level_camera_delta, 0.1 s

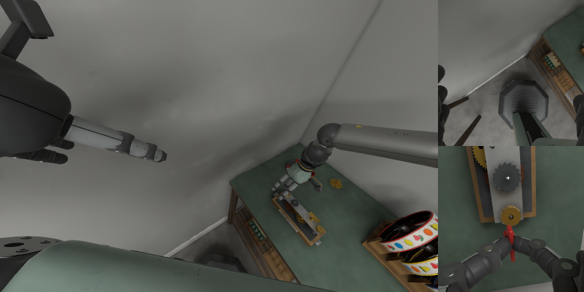R 321 620 314, -10 99 -5, -86 -11 -50, 0, tips 0 -8 143, 23 84 143, 0 7 146, -23 78 145. L -163 159 140, 6 91 42, 99 0 -15, 126, tips 0 76 145, 23 -74 147, 0 -74 147, -23 -74 147. Base. Camera 752, 0 74 67, 100 0 0

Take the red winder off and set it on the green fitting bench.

R479524541500500500500t500531479i500505497m500454461r500500500 L500499500500500500500 B500500500
